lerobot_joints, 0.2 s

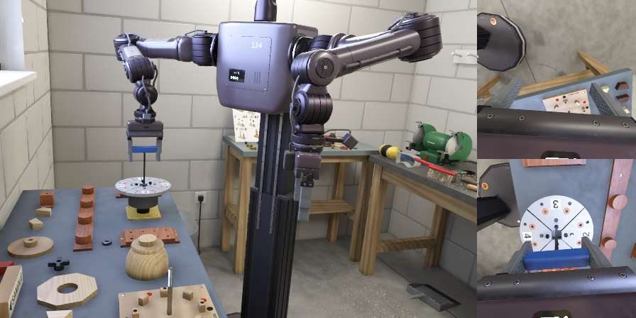R joints 85 73 -103 134 -78 -14 -88, 312 -261 206, 0 0 -100, 84 -54 0, 79. L joints 121 68 -133 105 -73 7 66, 439 380 253, 0 0 -100, 84 54 1, 110. Torso joints 914. Base. Camera 1192 745 552, -79 -56 -25, -59 80 7
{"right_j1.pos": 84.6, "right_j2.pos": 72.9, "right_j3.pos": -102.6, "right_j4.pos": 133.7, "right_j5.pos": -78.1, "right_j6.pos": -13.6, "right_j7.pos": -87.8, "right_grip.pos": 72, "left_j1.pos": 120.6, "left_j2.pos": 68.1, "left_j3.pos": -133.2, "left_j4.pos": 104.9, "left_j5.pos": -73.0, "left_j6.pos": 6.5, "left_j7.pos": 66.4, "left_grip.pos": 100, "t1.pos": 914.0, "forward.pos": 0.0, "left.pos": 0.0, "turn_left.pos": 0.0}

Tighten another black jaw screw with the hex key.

{"right_j1.pos": 85.3, "right_j2.pos": 72.9, "right_j3.pos": -103.2, "right_j4.pos": 133.8, "right_j5.pos": -78.0, "right_j6.pos": -13.5, "right_j7.pos": -114.2, "right_grip.pos": 63, "left_j1.pos": 120.6, "left_j2.pos": 68.1, "left_j3.pos": -133.2, "left_j4.pos": 104.9, "left_j5.pos": -73.0, "left_j6.pos": 6.5, "left_j7.pos": 66.4, "left_grip.pos": 100, "t1.pos": 914.0, "forward.pos": 0.1, "left.pos": 0.0, "turn_left.pos": 0.0}
